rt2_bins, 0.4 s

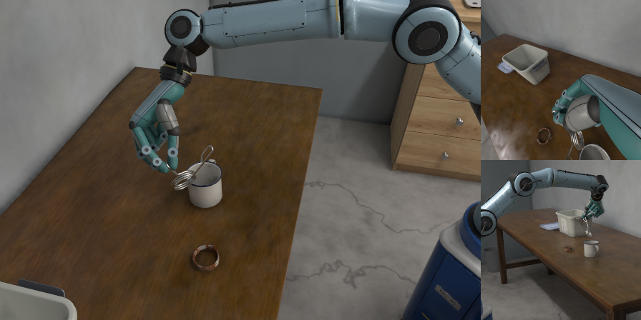R 614 725 207, -66 3 -75, 32 91 -25, 0, tips 18 49 147, 28 61 148, 8 65 149, -12 51 67, -26 49 60. Camera 15 902 741, 65 -38 -66, -51 -86 -1

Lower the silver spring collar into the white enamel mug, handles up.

0 155 102 132 123 171 111 255 128 128 128 128 128 128 127 127 127 128 128 128 128 129 128
